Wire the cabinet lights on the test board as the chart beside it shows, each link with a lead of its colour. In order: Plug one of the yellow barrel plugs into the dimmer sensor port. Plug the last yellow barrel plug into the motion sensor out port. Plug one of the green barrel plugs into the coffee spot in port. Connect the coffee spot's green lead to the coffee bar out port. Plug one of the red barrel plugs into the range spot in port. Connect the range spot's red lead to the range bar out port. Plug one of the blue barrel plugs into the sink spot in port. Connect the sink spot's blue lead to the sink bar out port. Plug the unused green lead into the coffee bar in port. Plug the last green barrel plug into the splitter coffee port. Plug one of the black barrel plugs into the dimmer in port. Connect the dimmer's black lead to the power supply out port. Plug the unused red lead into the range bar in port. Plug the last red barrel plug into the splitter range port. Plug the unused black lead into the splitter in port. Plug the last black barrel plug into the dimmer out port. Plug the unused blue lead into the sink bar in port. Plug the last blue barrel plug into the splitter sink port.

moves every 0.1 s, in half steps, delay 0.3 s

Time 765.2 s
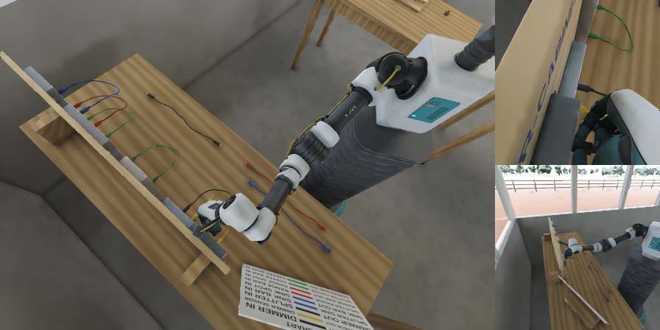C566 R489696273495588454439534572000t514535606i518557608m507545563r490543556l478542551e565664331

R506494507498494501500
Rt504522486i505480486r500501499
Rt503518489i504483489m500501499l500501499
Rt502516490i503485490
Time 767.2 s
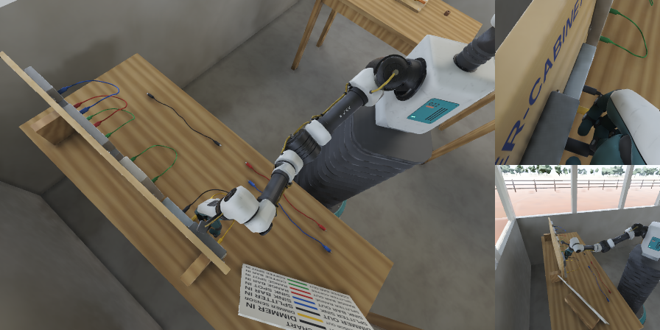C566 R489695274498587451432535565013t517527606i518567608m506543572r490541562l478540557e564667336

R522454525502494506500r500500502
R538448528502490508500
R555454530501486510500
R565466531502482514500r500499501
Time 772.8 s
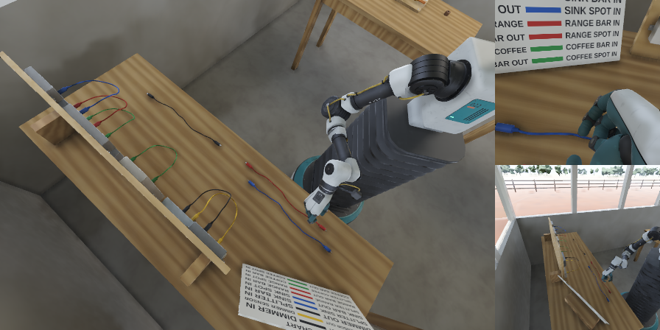C566 R598732290530590468425502434012t517528607i517567608m507543574r490540566l478540559e620701400

R516512499498490501500
R510502497500494500500
R504500499500498500500
hold
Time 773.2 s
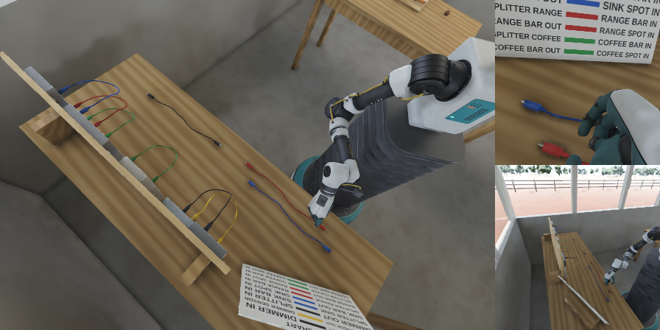C566 R604738290533590471435500424012t517528607i517567608m507543574r490540566l478540559e623702400

hold
R505502494
R505508490
R510520483
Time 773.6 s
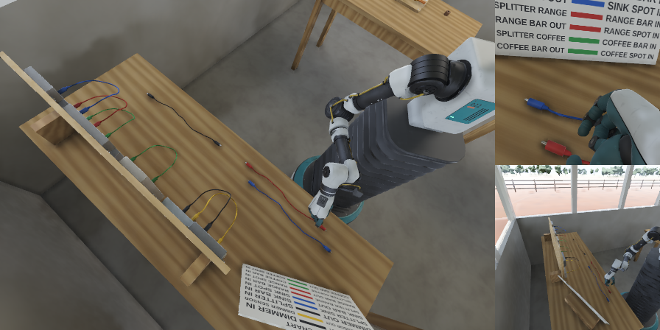C566 R605738290534590472436500423012t517528607i517567608m507543574r490540566l478540559e623702400

R512530478500498500500
R514536475
R510536478
R508534485
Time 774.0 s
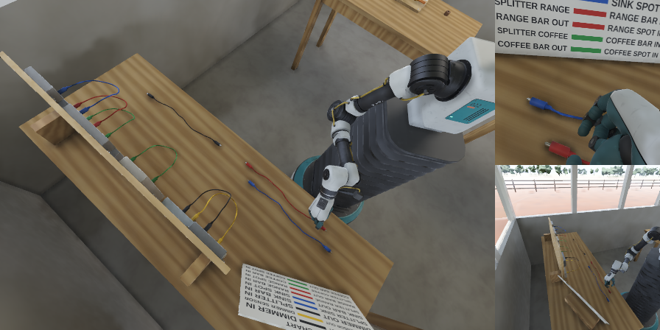C566 R606743286534590472436500423012t517528607i517567608m507543574r490540566l478540559e628705396

R506530492
R503524497501500502500
R502518499
R502512499
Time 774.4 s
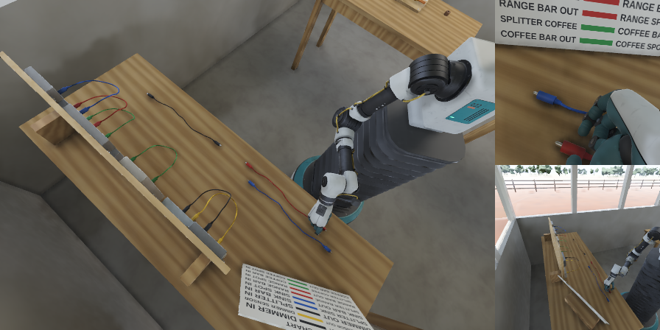C566 R608751283534590472437500423012t517528607i517567608m507543574r490540566l478540559e633707392

R502506499
hold
hold
Rt500505500i501495500
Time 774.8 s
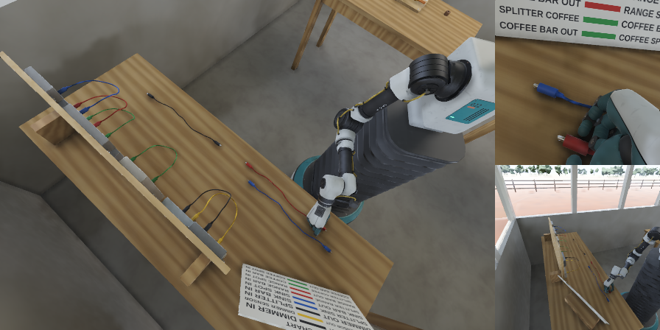C566 R608753283534590472437500423012t517528606i517567608m507543574r490540566l478540559e635708391

hold
Ri501495500
Ri500495500
Ri500495500
Rt499502500i500495500
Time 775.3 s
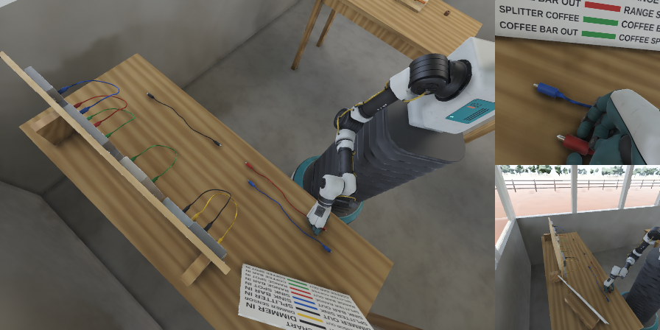C566 R608754283534590472437500423006t518531606i518562608m507543574r490540566l478540559e635708391

Rt500499500i500499500
Rt500503498i501497498m500500498r500500498l501500499
Rt500507496i501494496m500500497r500500497l501500497
Rt500508496i501493496m500500497r500500497
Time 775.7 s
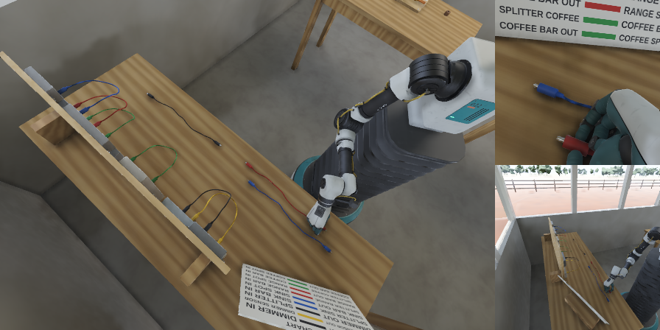C566 R608753283534590472437500423003t518532606i518558608m507543574r490540566l478540559e635708391

Rt500508497i501491496m500500497r500500497
Rm500500497r500500497l500500498
Rm500500497r500500497l501501498
Rm500500497r500500497l501501498
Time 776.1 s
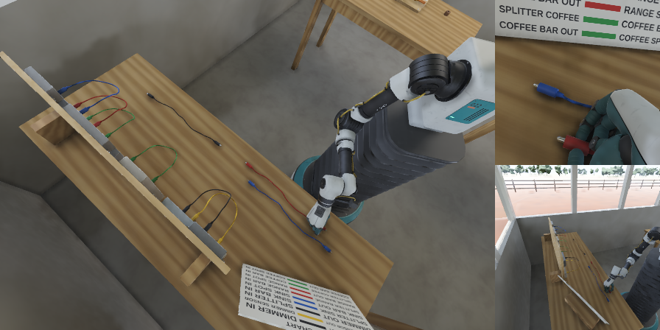C566 R608754283534590472437500423001t518534605i518558607m507543571r490540563l479540556e635708391

Rm500500497r500501497l500501498
R501496502
R501486502499500498500t501507497m500500497r500501498l500500498
R502468499497500497500t501506497i501493496m500501498l500501498
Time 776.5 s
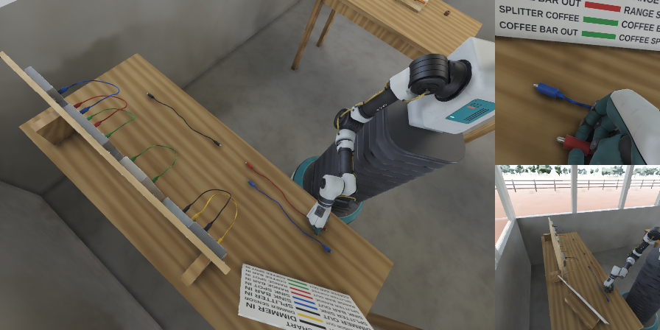C566 R608754283534590472437500423001t518534605i518558607m507543567r490540559l479540554e635708391

R501444498497500497500t501503499i501495498m500501498r500501498
R499426498496500495500t501502499i501496498m500501499
R499412498494502493500t500502499r499502499
R498404494493504492500
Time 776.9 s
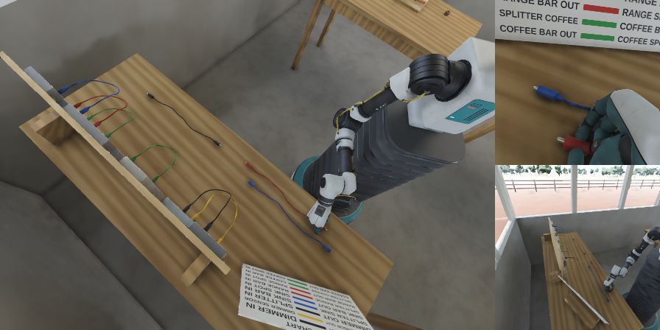C566 R608749283535589471437500423001t518534606i518558607m507544564r490541557l478541551e632707393

R499398488493508490500
R497394482490512488500
R496392480488514489500
R496390478488514489500
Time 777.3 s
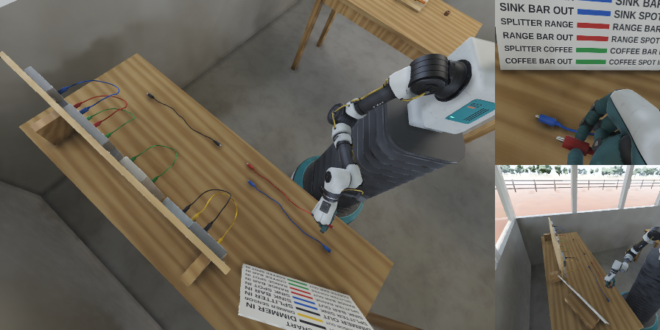C566 R607730282539586466435500424002t518534606i519558608m507545563r490543556l478542551e622703394

R495390476488514489500
R495392476488516489500
R496392478488516489500
R496392478487514491500
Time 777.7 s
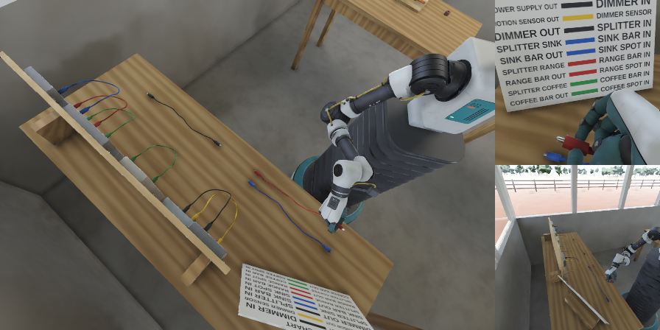C566 R606707277542579455427500432002t518534606i519558608m507545563r490543556l478542551e613698390

R496394478487514491500
R496392478487516491500
R498392478487516491500
R500392477487516491500
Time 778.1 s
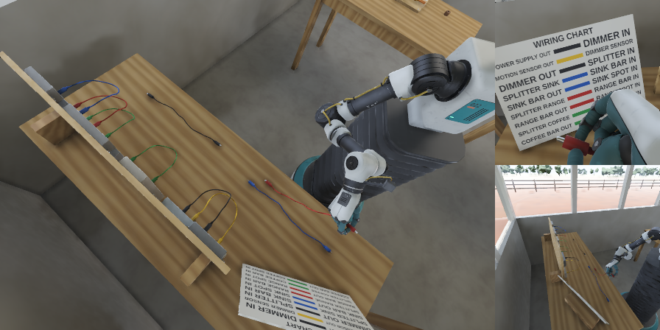C566 R604684272542571443420500440002t518534606i519558608m507545563r490543556l478542551e605694382

R498394478487516491500
R498396478486516494500
R498406480488514495500
R500422485491510496500
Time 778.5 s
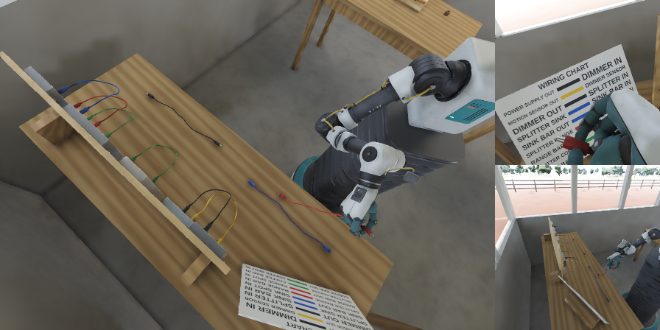C566 R603660267539562432413500451002t518534606i519558608m507545563r490543556l478542551e606691364

R501444489493508498500
R501466496495504497500
R504484499498502499500
hold
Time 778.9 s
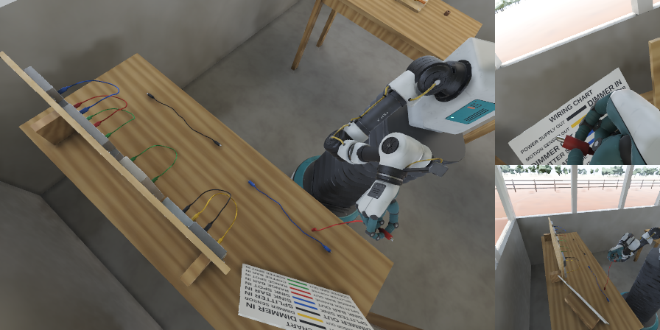C566 R602642263535555424409500459002t518534606i519558608m507545563r490543556l478542551e612687347

hold
hold
hold
hold
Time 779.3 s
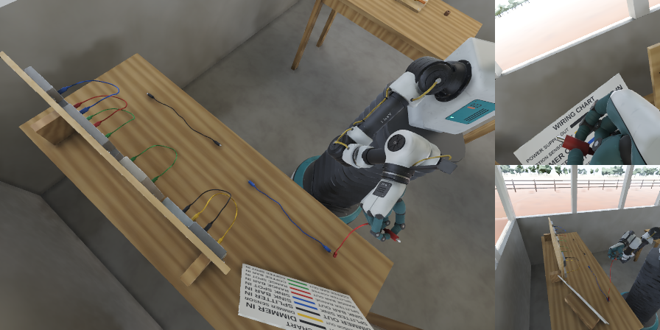C566 R602639263534553422408501460002t518534606i519558608m507545563r490543556l478542551e612687345

R506498500
hold
hold
hold
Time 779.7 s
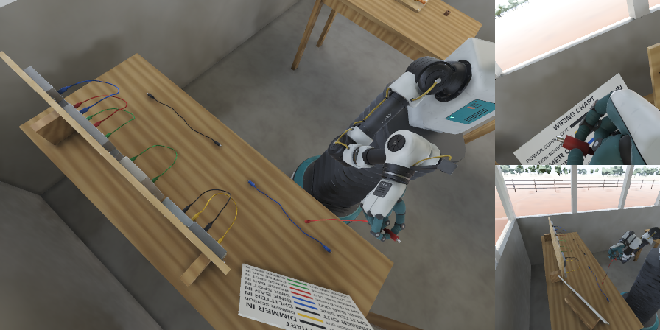C566 R602639263534553422408500460002t518534606i519558608m507545563r490543556l478542551e613687345

hold
B500498499
B500493498
B501487496
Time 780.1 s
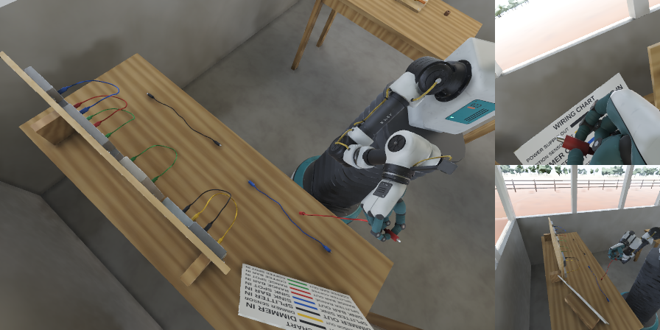C566 R602640263534553422408500460002t518534606i519558608m507545563r490543556l478542551e613687345

R497498503 B501481493
B501475491
B501469489
B502464487
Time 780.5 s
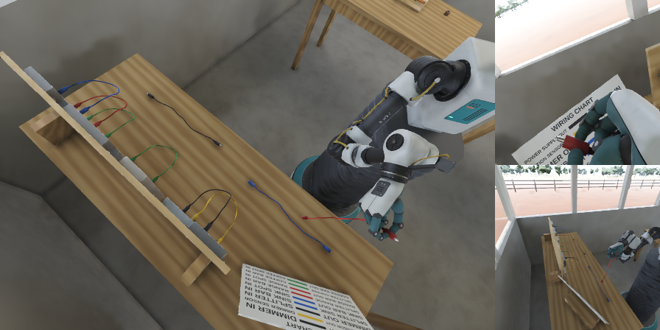C566 R598639264533553422408500461002t518534606i519558608m507545563r490543556l478542551e607687347

B502460486
B502456485
B501453484
B501450482
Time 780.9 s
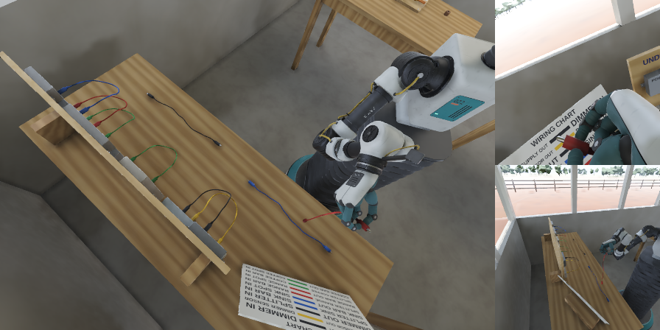C566 R579640270530553421407500464002t518534606i519558608m507545563r490543556l478542551e590687353

B502448481
B502446481
B502445481
B502446481
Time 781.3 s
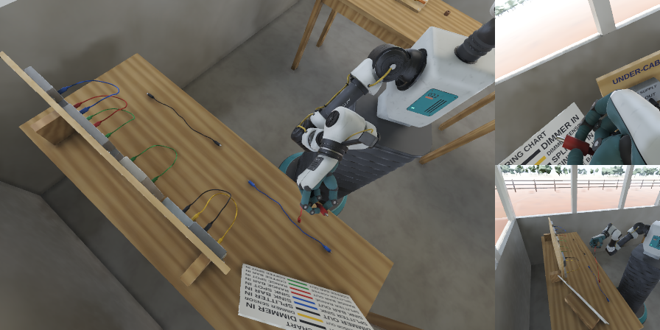C566 R553640280526553419405501469002t518534606i519558608m507545563r490543556l478542551e568687363

B502446481
B502447481
B502450482
B502452483
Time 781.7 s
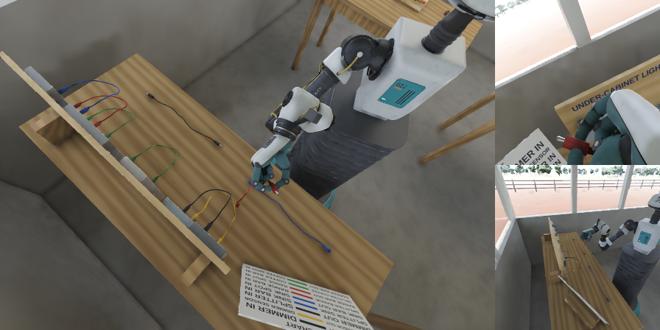C566 R524640293521553418403501475002t518534606i519558608m507545563r490543556l478542551e545687374

B501455484
B501459485
B502464487
B502469489
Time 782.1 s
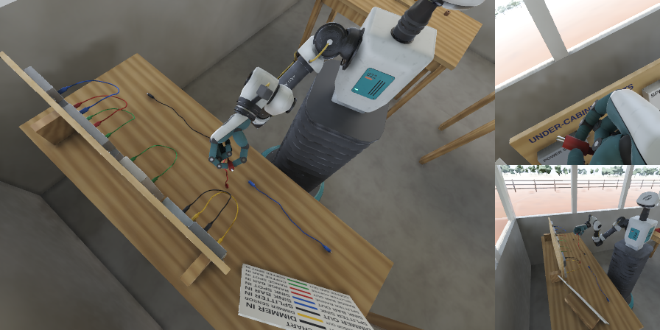C566 R498640307517553417402501480002t518534606i519558608m507545563r490543556l478542551e524687386

B501474491
B501480493
B501486495
B500492497
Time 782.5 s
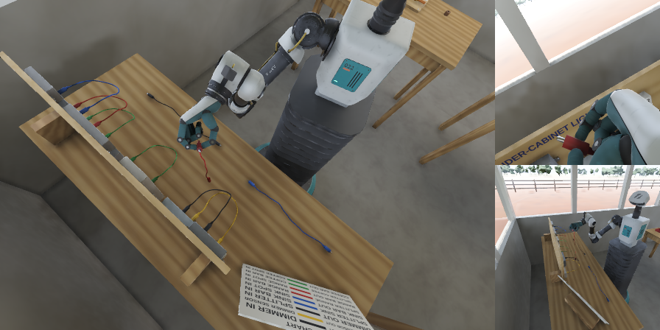C566 R480640317514553416401501484002t518534606i519558608m507545563r490543556l478542551e511687394

hold
Rt501502499r500500501l500500501
hold
hold
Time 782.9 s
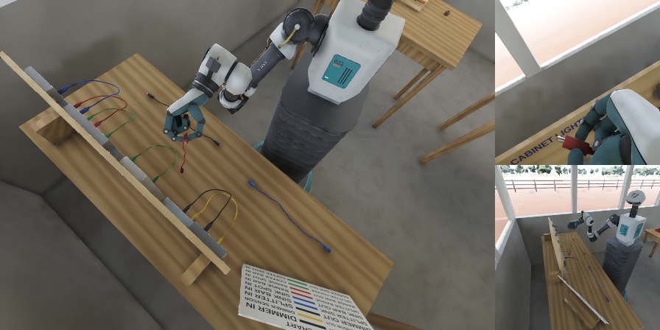C566 R474640321513553416401501485002t518534606i519558608m507545563r490543556l478542551e507687396

hold
hold
hold
hold
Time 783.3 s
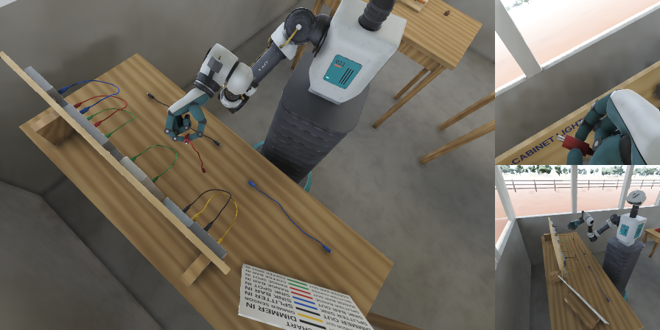C566 R475639321513553416401500485002t519534606i519558608m507545563r490543557l478542552e506687397

hold
R504496500
R503500501
R503508501
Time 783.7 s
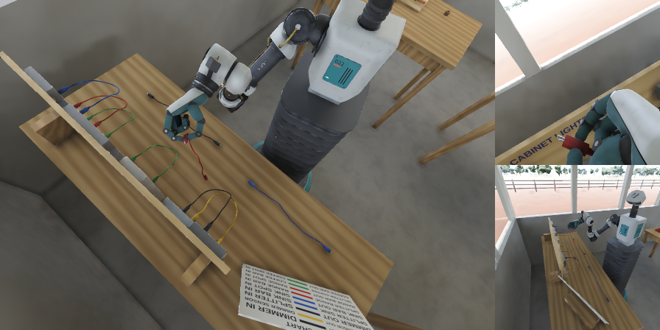C566 R474640321513553416401500485002t519534606i519558608m507545563r490543557l478542552e506687397

R504518502503502501500
R505532501504506502500
R505548501505508501500
R504562500507508500500
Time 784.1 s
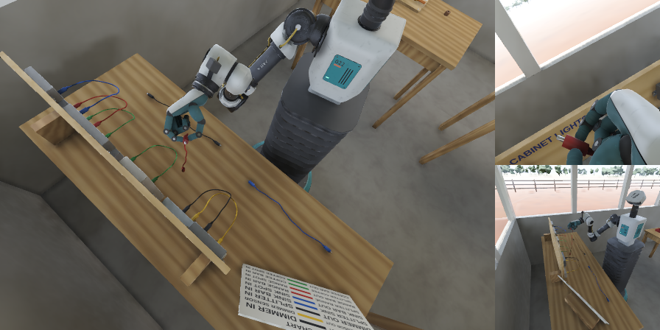C566 R474641321513554416401500485002t519534606i519558608m507545563r490543557l478542552e507689399

R498568504507510500500
R487566513509514499500
R471562522513518494500
R454560528515522491500
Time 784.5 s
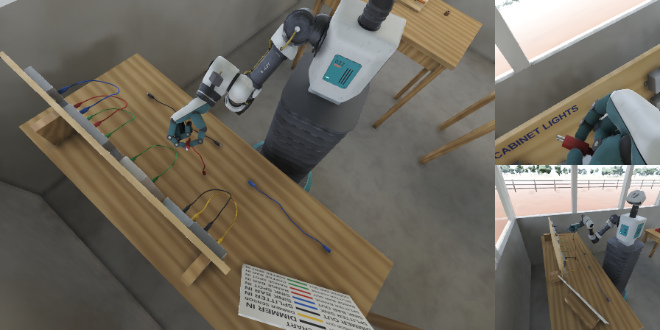C566 R474653321508557418400500491002t519534606i519558608m507545563r490543557l478542552e516696401

R443558533517524490500
R437556538518524487500
R433556540518526484500
R432556539518526484500
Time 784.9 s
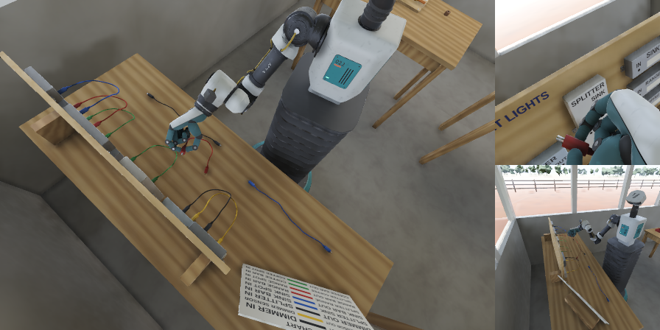C566 R466668327499565424400505506002t519534606i519558608m507545563r490543557l478542552e515697409

R432556539516526483500i501495497
R432556539516524483500r500500499l501500499
R431556540515524482500
R431554540513524483500t500504499i501494497
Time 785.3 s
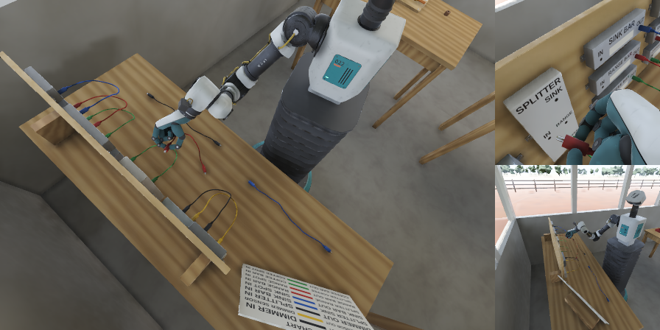C566 R450681335494575434404515525002t519534606i519558608m507545563r490543557l478542552e506693417

R432556542512524481500t500505498i501493496
R432556542512524481500t500506498i501492496
R432554539510522482500t500507497
R441548534507518484500t501508496i502491495
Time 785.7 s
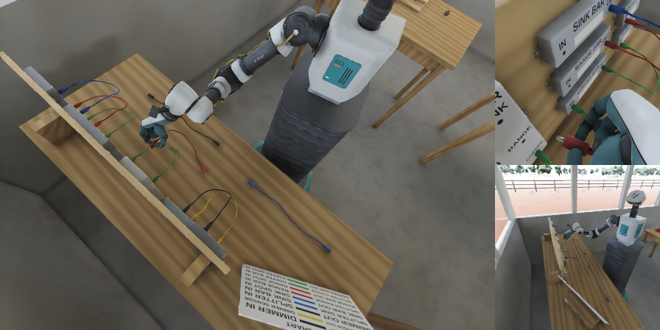C566 R435695345494582443413524544002t519534606i519558608m507545563r490543556l478542551e500687420

R454538528505516485500
R470524520504510491500t501509496i502491495
R484512512502506496500
Rt501507497i501493496r500501499
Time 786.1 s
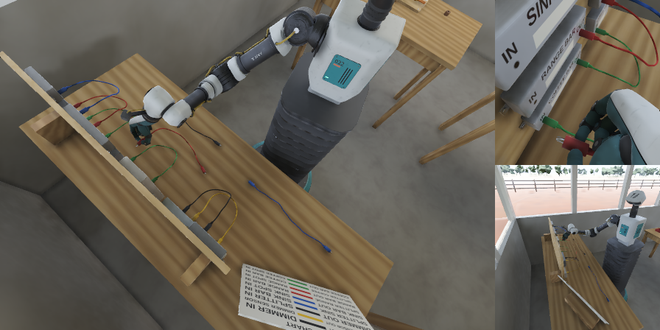C566 R420707353498586449425532558002t518534606i519557607m507545563r490543556l478542551e496683416

Rt500504499i500495498
hold
R503496501r500500501
hold
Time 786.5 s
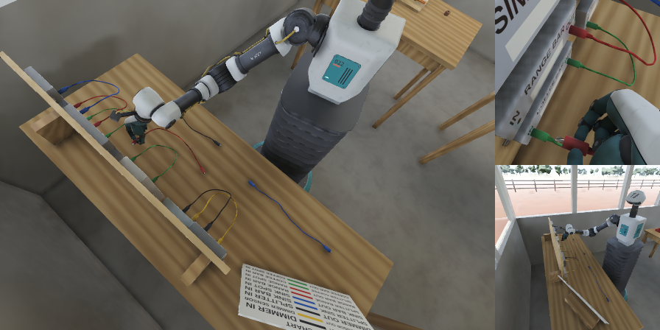C566 R417710355499587450429534561002t518534606i519557607m507545563r490543556l478542551e496682415

hold
R501494502
hold
R501496502
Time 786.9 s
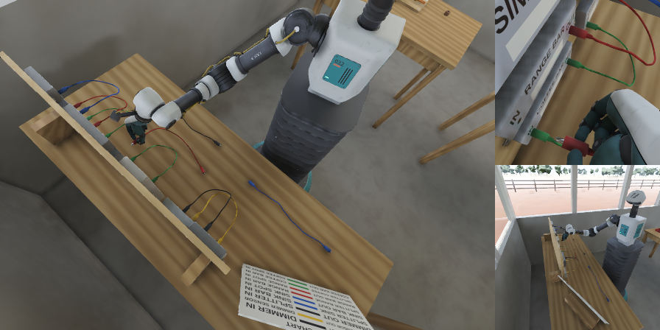C566 R417710355499587450429534561002t518533607i518557608m507545563r490543557l478542551e496682415

hold
hold
R500494496
R495494491t501505498
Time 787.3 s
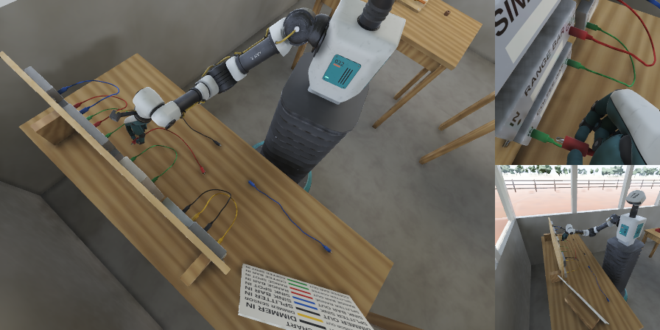C566 R417710355499587450429534561002t518533607i518557608m507545563r490543557l478542551e496682415

R488496484r500500499
R484496477500502500500
R481496472
R479496473498502501500
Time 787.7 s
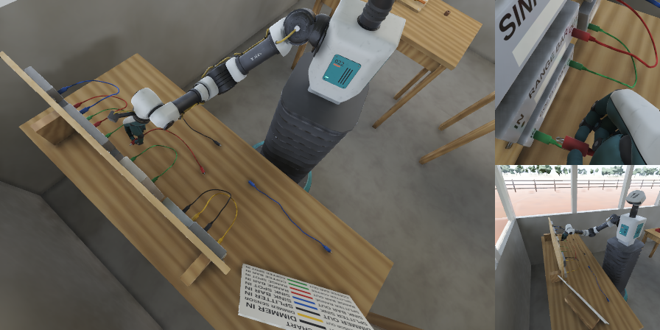C566 R415710353499587450429534561002t518533607i518557608m507545563r490543556l478542551e495681411

R481494476498502501500
R488494484
R494494487501502502500
R496496493501504502500
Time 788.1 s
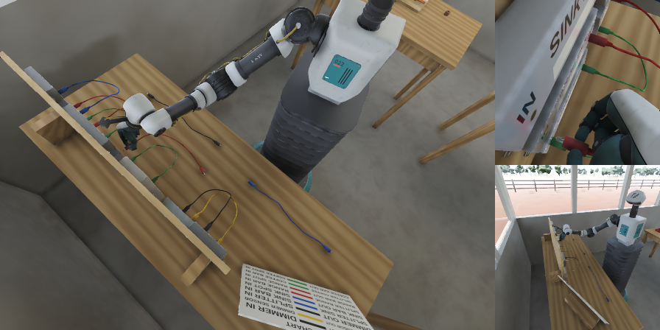C566 R410710347498586449429535562002t518533607i518557608m507545563r490543556l478542551e495677401

R499496494
R499494494t501506497i501493496
R500496496500500500500t502507497
Rt502508496i502491495
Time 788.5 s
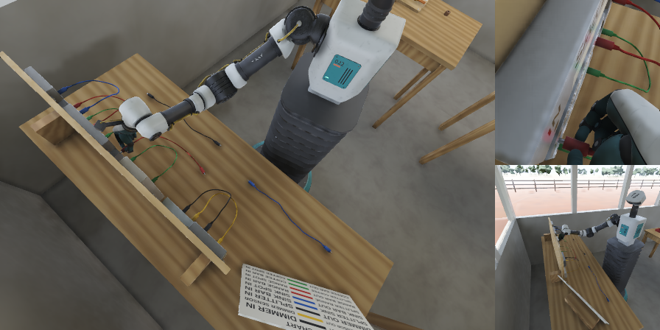C566 R408710345497587450431534563002t518533607i518557608m507545563r490543556l478542551e495675397

Rt502509496
Rt502510495i502490494
Ri502489494
Rt503511495
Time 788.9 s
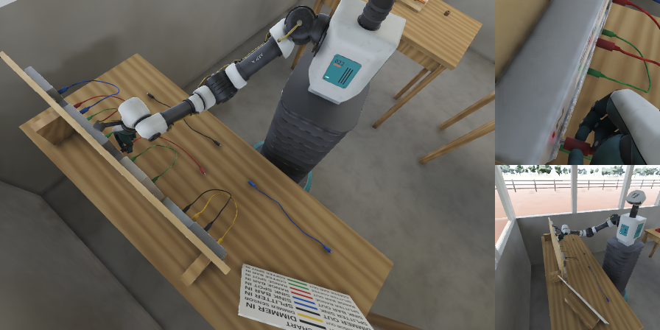C566 R408710345497587450431534564002t517534606i519557608m507545563r490543556l479542551e495675397

R502496496500502500500t504517491i504483489
R500494493502504499500t504522487i504479485
R497494488502506499500t504523486i504479484
R492494484502510499500i505478484
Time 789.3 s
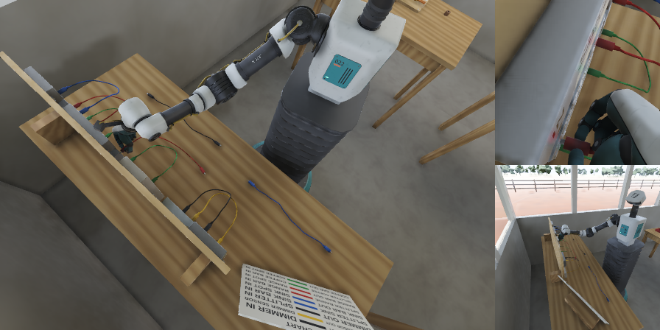C566 R408710345496587450431534564001t517534606i519557608m507545563r490543556l479542551e495675396

R491494482502510496500t505523486
R491494482502510496500
R494494483
R495494484499502503500t505523485
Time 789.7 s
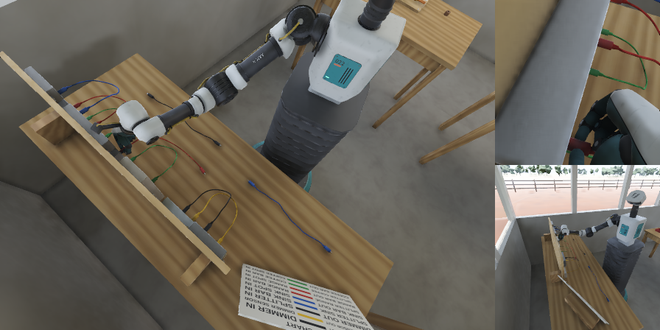C566 R407710344496588452436534569001t516535606i518557608m507545563r490543556l479542551e495671390

hold
hold
hold
R497494490498494501500
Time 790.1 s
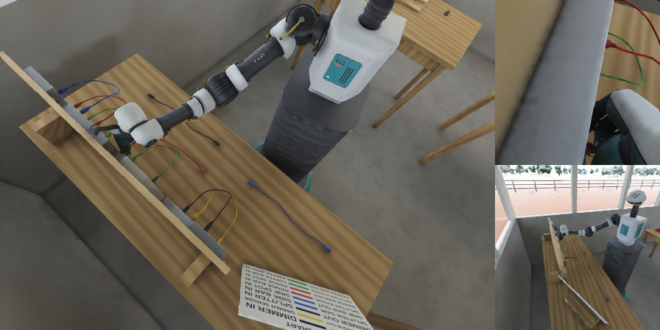C566 R407710344494588453438534571001t515535605i518557608m507545563r490543556l479542551e495669388

R498494497495488503500
R501496502495484503500
R503496505498484504500
R505494504498490504500
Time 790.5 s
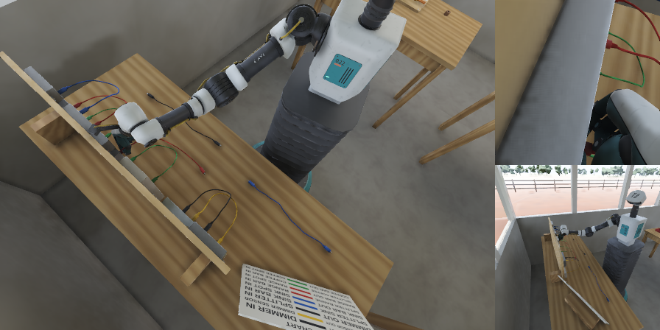C566 R407710344495587452435534568001t515535606i518557608m507545563r490543556l478542551e495671391

R505494504498494501500
hold
hold
hold
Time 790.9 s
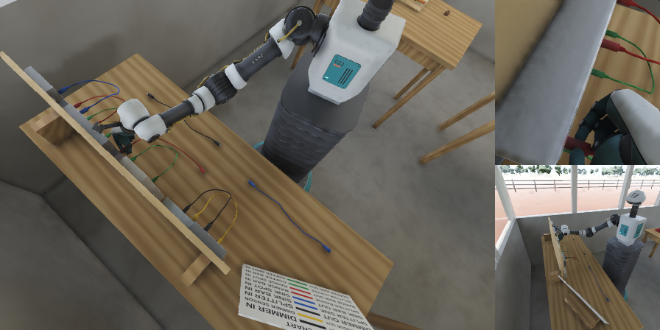C566 R407710344497586450429534562001t517535606i519557608m507545563r490543556l478542551e495674396

R505494504
R504494502
R503494501
R502494499t501513493i502488493
Rt501500500i500499500
